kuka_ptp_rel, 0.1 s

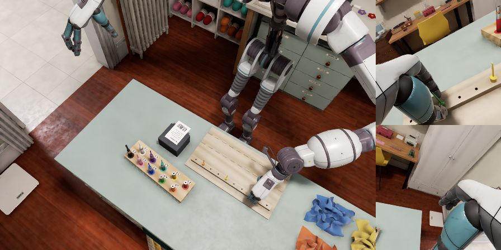R joints 95 46 -49 97 57 -104 47, 750 -291 586, -1 0 -100, 98 -20 -1, 119, tips 21 -13 152, 30 130 154, 6 130 155. L joints 24 70 -39 111 30 -45 63, 592 417 51, 8 -11 -99, -98 -17 -6, 8, tips 21 -38 153, 24 -78 155, 8 -54 93. Torso joints 550. Base. Camera 1027 414 1242, -35 -33 -87, -70 72 1

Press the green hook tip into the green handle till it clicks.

L: PTP_REL {A1 -0.08, A2 0.00, A3 -0.01, A4 -0.06, A5 -0.06, A6 0.11, A7 0.03}
L: GRIP(0.3)
L: SET_thumb({thumb_x 0.0, thumb_y -3.0, thumb_z 0.0})
L: SET_index({index_x 1.0, index_y 3.0, index_z 0.0})
